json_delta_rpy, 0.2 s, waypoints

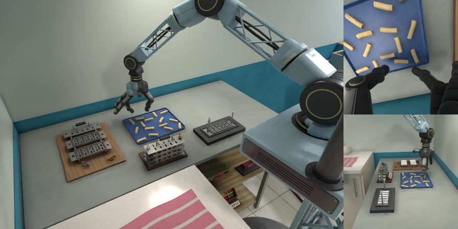R 826 255 894, 0 -1 -100, 41 91 -1, 58, tips 0 -42 176, 30 125 157, 0 39 178, -30 125 157. Base. Camera -162 745 1590, 67 -49 -56, -58 -82 1

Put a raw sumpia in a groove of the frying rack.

{"arm": {"position": {"x": -0.5, "y": -0.7, "z": -9.2}, "rotation": {"roll": -0.2, "pitch": 0.1, "yaw": 0.8}, "thumb": {"thumb_x": 0.0, "thumb_y": -0.5, "thumb_z": 0.2}, "index": {"index_x": 0.0, "index_y": 0.3, "index_z": 0.6}, "middle": {"middle_x": 0.0, "middle_y": 0.6, "middle_z": -0.2}, "ring": {"ring_x": 0.0, "ring_y": 0.3, "ring_z": 0.7}}, "base": {"forward": 0.3, "left": 0.0, "turn_left": 0.0}}
